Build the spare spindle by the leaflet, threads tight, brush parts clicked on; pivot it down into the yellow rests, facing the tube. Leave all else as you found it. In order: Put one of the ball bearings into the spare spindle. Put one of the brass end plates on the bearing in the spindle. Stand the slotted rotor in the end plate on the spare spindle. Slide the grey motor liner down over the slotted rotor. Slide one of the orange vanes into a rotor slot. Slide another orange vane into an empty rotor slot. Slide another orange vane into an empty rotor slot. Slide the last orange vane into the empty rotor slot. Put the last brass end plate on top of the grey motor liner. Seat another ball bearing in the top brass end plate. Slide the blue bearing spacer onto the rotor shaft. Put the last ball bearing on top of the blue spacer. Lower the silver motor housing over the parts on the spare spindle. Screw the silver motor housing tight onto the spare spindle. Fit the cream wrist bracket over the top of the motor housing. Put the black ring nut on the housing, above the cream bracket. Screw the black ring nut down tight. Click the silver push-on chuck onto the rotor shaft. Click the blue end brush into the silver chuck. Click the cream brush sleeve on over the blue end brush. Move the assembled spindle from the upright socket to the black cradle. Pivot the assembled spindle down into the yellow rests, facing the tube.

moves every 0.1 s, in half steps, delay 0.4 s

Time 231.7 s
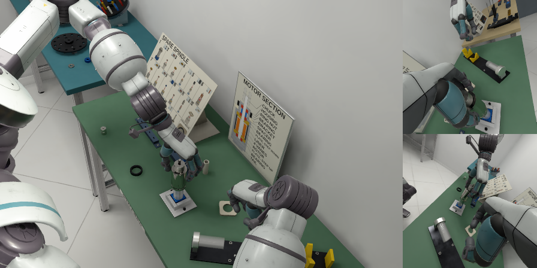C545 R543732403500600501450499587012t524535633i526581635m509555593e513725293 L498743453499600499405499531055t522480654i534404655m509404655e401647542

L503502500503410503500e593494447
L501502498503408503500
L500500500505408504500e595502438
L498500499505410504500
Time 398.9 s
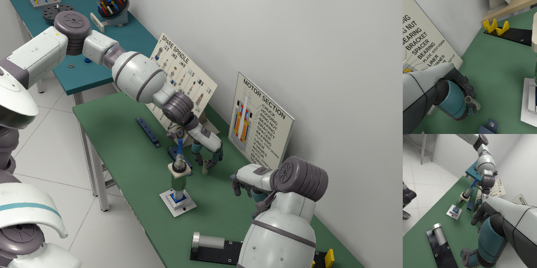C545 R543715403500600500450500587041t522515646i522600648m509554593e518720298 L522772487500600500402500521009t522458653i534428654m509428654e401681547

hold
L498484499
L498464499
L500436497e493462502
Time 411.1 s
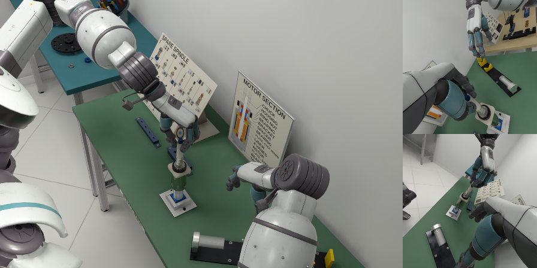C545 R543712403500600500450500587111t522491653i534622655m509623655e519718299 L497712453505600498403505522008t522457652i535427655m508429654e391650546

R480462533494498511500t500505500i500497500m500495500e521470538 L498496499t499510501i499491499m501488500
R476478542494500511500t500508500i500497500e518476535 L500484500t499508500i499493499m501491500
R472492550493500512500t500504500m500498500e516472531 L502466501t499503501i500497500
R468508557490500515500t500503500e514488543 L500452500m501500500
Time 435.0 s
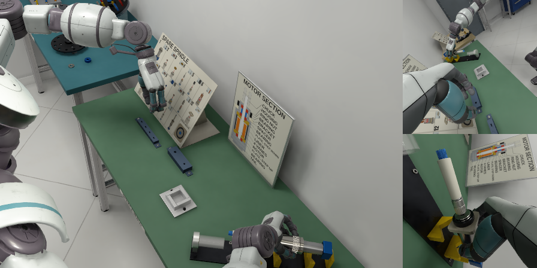C545 R584760401571571493510499599039t526522653i535580655m509584655e505713273 L470732519500600500444500583028t521466654i534418654m509417654e347675554

R496500502499496502500
R497506503500492500500
R497508500500492500500
R496510499500494500500
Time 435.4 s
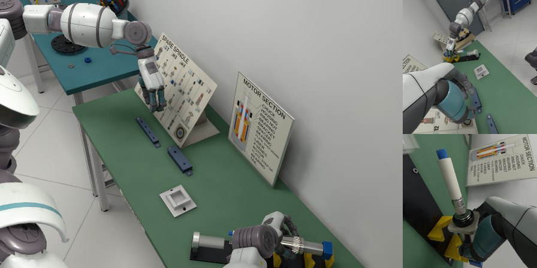C545 R584761400571570493510499599039t526522653i535580655m509584655e505713272 L470732519500600500444500583028t521466654i534418654m509417654e347675554

R496510499499496502500
R496508502499496502500
R496506502
R496502499500500500500
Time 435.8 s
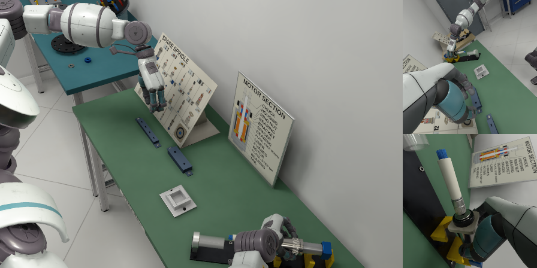C545 R584764401571571496505500600039t526522653i535580655m509584655e505713272 L470732519500600500444500583028t521466654i534418654m509417654e347675554

R496498499
R494492501
hold
hold
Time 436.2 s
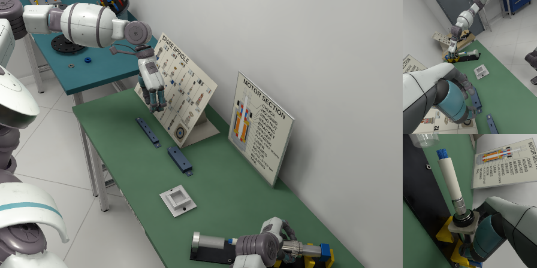C545 R585768401570571498503500600039t526522653i535580655m509584655e505714273 L470732519500600500444500583028t521466654i534418654m509417654e347675554

hold
hold
R497490500
R500490500
R500490500
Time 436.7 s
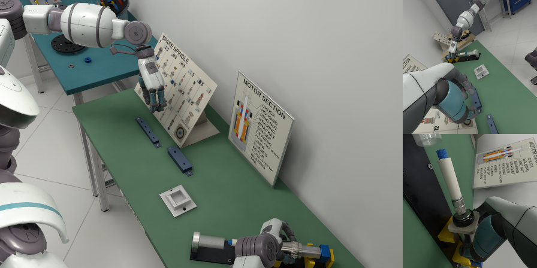C545 R585769401571571498504500600039t526522653i535580655m509584655e504715273 L470732519500600500444500583028t521466654i534418654m509417654e347675554

R500490500
R501492498
R501492498
R501492498
R500490500
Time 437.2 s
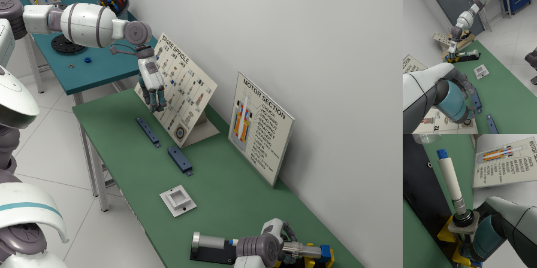C545 R586769401570571498504500600039t526522653i535580655m509584655e504715273 L470732519500600500444500583028t521466654i534418654m509417654e347675554

R500490500
R500490500
R501490498
R504490498
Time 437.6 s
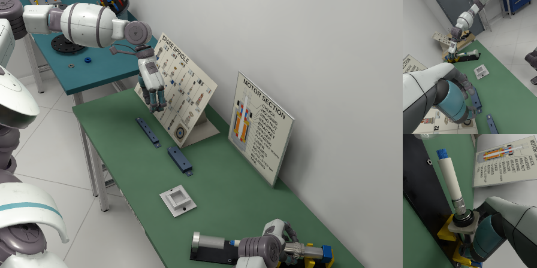C545 R587770401571571498504500600039t526522653i535580655m509584655e505715273 L470732519500600500444500583028t521466654i534418654m509417654e347675554

R497498500
hold
hold
hold
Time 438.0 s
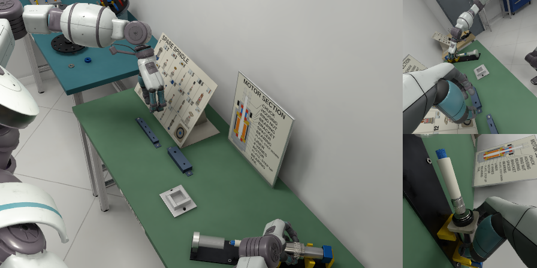C545 R587770401570571498503500600039t527522653i535580655m509583654e505715274 L470732519500600500444500583028t521466654i534418654m509417654e347675554

hold
hold
hold
R497492497
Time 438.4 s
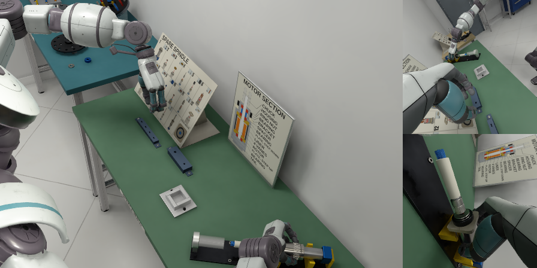C545 R587771401571571498503500600039t527522653i535580655m509583654e505716274 L470732519500600500444500583028t521466654i534418654m509417654e347675554

R497496497
R496498499
R497498500
R497500500
R497502500
R496506502
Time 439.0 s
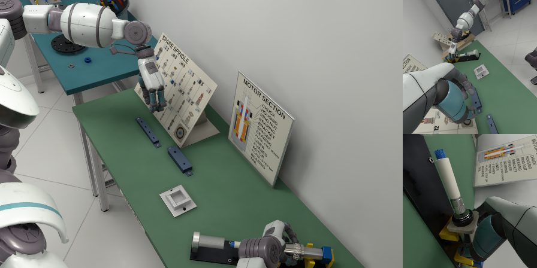C545 R587772401571571498503500600039t527522653i535580655m509583654e505716274 L470732519500600500444500583028t521466654i534418654m509417654e347675554

R496508502
R497510500
R497512500
R497514500
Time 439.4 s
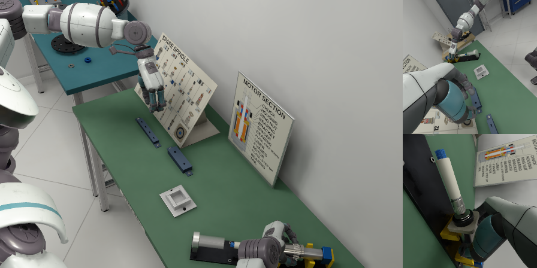C545 R587772401571571498504500600039t526522653i534580655m509583654e504716274 L470732519500600500444500583028t521466654i534418654m509417654e347675554

R497518500t500534491i497484494
R497520500
hold
R497518500
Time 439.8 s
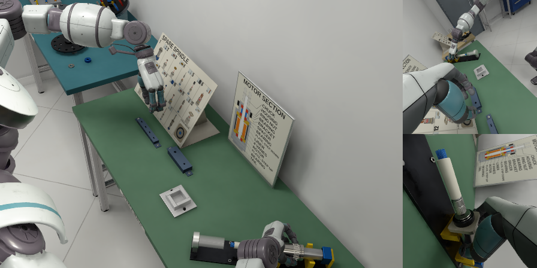C545 R587772401571570498504499600039t525522653i534579655m509583654e504717274 L470731519500600500444500583028t521466654i534418654m509417654e347675554

Rt503534492i499486496
hold
hold
R502502501500500500500
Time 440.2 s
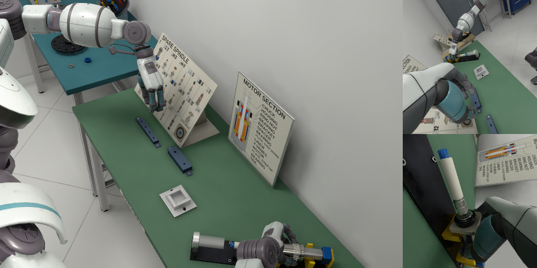C545 R587773401571570497504500600037t524522653i533577654m509582654e504717274 L470731519500600500444500583028t521466654i534418654m509417654e347675554

hold
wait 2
R500506500t501521496i498492497m499490497
R497512500500498503500t500504500i500499500m500498500
R494516501t500499500i500501500m500501500
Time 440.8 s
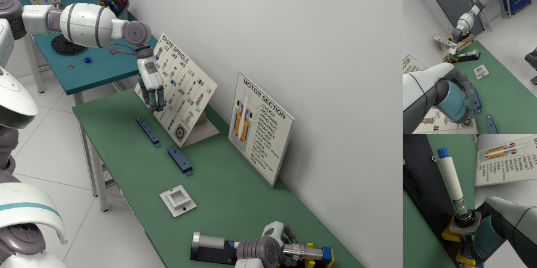C545 R587773401571570497504500600037t525522653i534577654m510582654e504717274 L470732519500600500444500583028t521466654i534418654m509417654e347675554

hold
Rt500500499i500501500m500501500
R496512499i500501500m500502500
Rt500497500i500504500m500504500
Rt499495500i500512499m500509500
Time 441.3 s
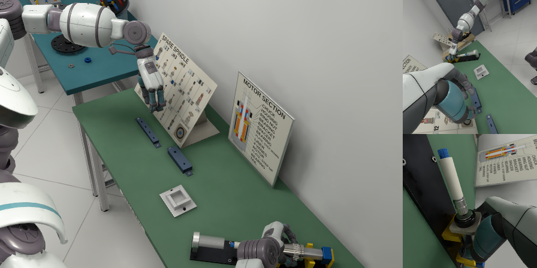C545 R587773401571570498504499600039t525520653i534577655m509583654e504717274 L470731519500600500444500583028t521466654i534418654m509417654e347675554

Rt498493500i500518499m500512500
Rt497493500i500521499m500513500
Rt498494500i500513500m500510500
Rt498497501
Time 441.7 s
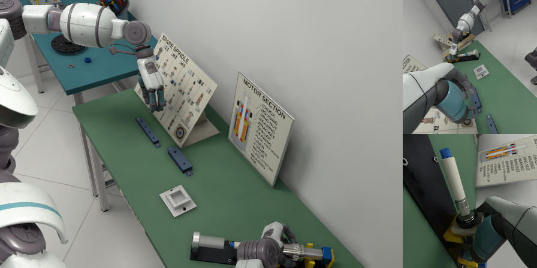C545 R587775401571571498504499600043t525519653i534580655m509585654e504718274 L470732519500600500444500583028t521466654i534418654m509417654e347675554

Rt499500500i500500501
Rt499503500
hold
Rt500503500
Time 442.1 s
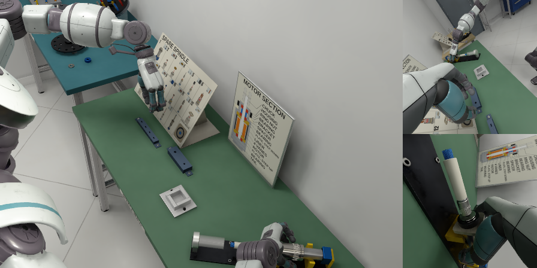C545 R587775401571571498503500600069t522511653i534602654m510599654e504718274 L470731519500600500444500583028t521466654i534418654m509417654e347675554

hold
R500498500t500501500
hold
R500498500
hold
R500498500
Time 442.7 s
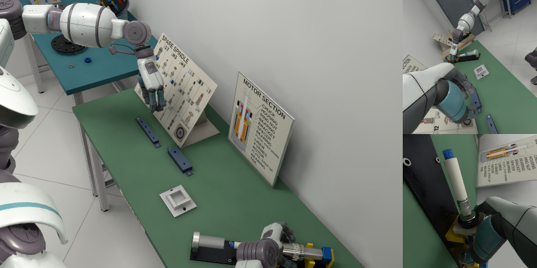C545 R587775401571571498503500600068t521513653i534602655m510602654e504718274 L470731519500600500444500583028t521466654i534418654m509417654e347675554

hold
R500498500
R500494500
R500480500
R500462500
R500440500
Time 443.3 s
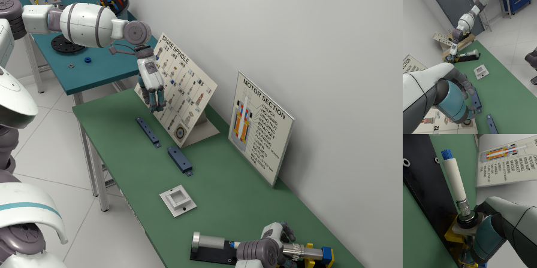C545 R586775401571571498503500600068t521514653i534602655m510602654e504717274 L470731519500600500444500583028t521466654i534418654m509417654e347675554

R497424500
R493418499
R487418500
R482420500
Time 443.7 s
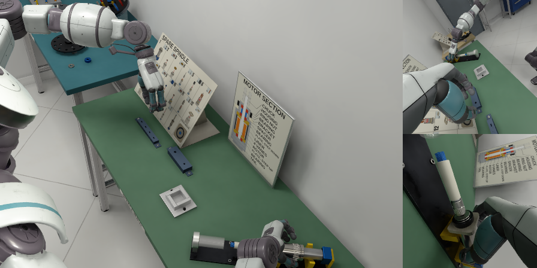C545 R586771401571571498503500600068t521514653i534602655m510602654e505716274 L470732519500600500444500583028t521466654i534418654m509417654e347675554

R476422504
R470422501
R469426500
R470432501e502472494
